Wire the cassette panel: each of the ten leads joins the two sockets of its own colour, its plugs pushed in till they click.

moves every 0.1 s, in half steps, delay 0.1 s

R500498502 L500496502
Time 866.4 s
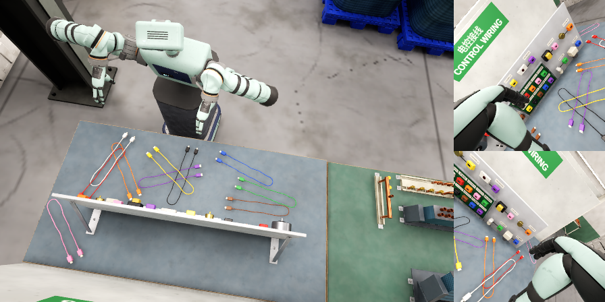C569 R395717390500600500472500404081t513490603i518589604m503590605e344701451 L489728367500600500528500596081t513510603i518411604m503410605e556726402

R500490504 L500490504e500494502
R501476508498500500500e503476510 L501476508498500500500e503474510
R501460510e506456520 L501458510e504456518
R501448512e510448519 L501446512e502444518
R501442508e513448515 L501442508e497444512
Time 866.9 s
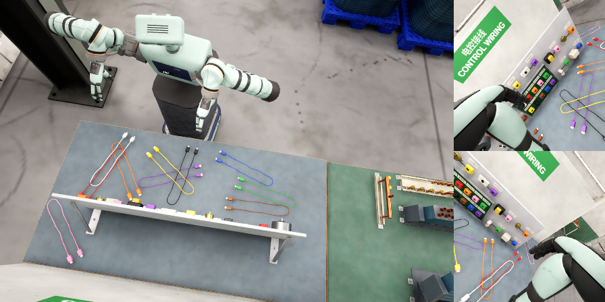C569 R395711391500600499472499404081t513490603i518589604m503590605e345696454 L489722368500600500528501596081t513510603i518411604m503410605e557720405

R498450500e511452511 L498452500e497450510
R498462498e507458509 L498462498e501456510
R498466498e505460508 L498464498e501458510
R498462500e505458508 L498462500e501456510
R498460502e507456507 L498458502e501454510
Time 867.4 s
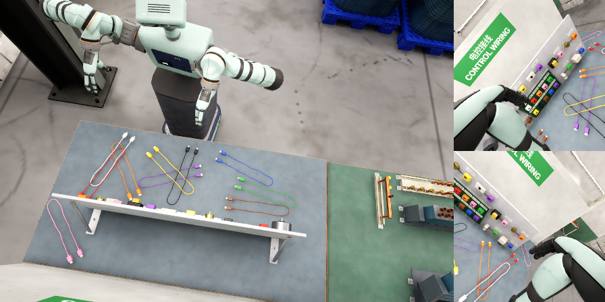C569 R395698391500600500472500404081t513490603i518589604m503590605e347682458 L489710368500600500528500596081t513510603i518411604m503410605e557706408

R498460500e507456507 L498460502e499456508
R498470498e504460506 L498470500500500500500e501460508
R498486496500500500500e500474502 L498486496e503470506
Re500490498
L498498500500500500500
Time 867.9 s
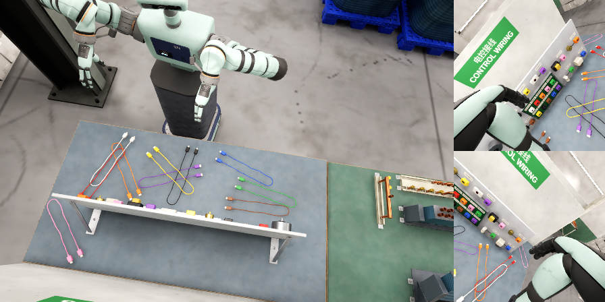C569 R395691390500600500472500404081t513490603i518589604m503590605e348671460 L489703368500600500528500596081t513510603i518411604m503410605e558694411

hold
L500494502
R501496506
R501496506500500500500 L501496506
L496502504500504498500
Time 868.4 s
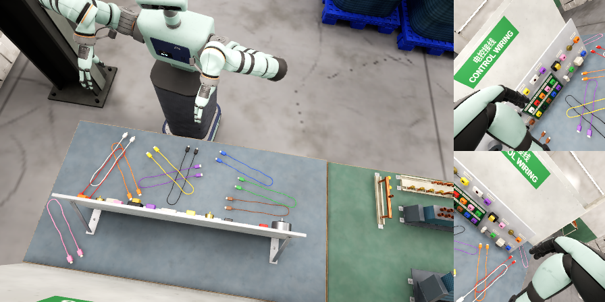C569 R395692390500600500472500404081t513490603i518589604m503590605e348671460 L489703367500600500528500596081t513510603i518411604m503410605e558694411

L492512499501512494500
L490524495503522492500
L487536493503530490500e494528478
L485548491503536488500e494540472
L483560491503542488500e496544474
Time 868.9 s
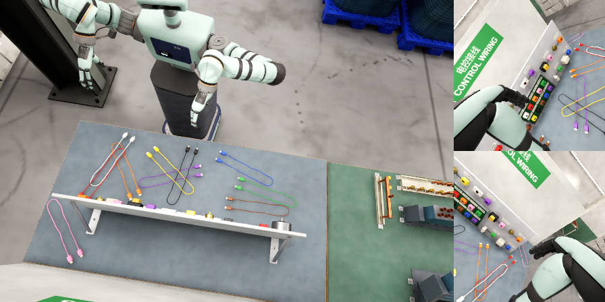C569 R395692390500600500472500404081t513490603i518589604m503590605e348671460 L487710365507600502546495589081t513510603i518411604m503410605e557698409

L483568491503548490500e500558474
L487576491501554492500e500566476
Re500502498 L491582491499558494500e504576482
L495586492496558496500e505582488
L501590494494556501500e510590497
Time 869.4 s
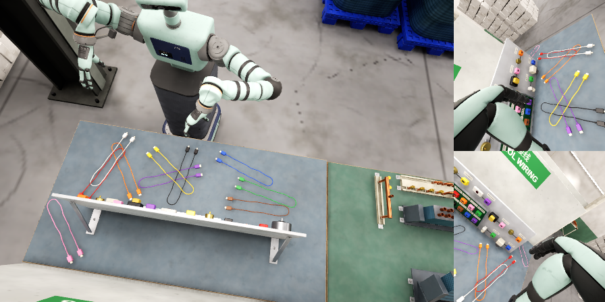C569 R395692390500600500472500404081t513490603i518589604m503590605e348671460 L484732362515599497582489556081t513510603i518411604m503410605e557714402

L508590495490554505500e515594509
L516588495487550507500e522594522
L526586496483544508500e523592534
L534582499481538508500e524586544
L542576500479530508500
